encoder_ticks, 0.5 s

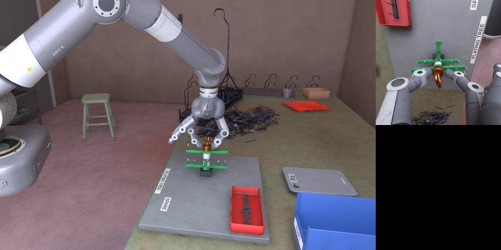R joints 3 44 25 84 -39 66 -147, 669 149 144, 0 0 -100, -92 39 0, 30, tips 0 -28 176, 30 124 157, 0 25 178, -30 124 157. Torso joints 671. Base. Camera 384 -762 574, 22 91 -36, 97 -23 1
2085,2551,2338,3009,1603,2798,370,30,0,-28,176,30,124,157,0,25,178,-30,124,157,671,0,0,2048

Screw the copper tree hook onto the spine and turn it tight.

2083,2550,2335,3010,1604,2797,374,9,0,-20,174,30,121,160,0,13,175,-30,121,160,671,0,0,2048
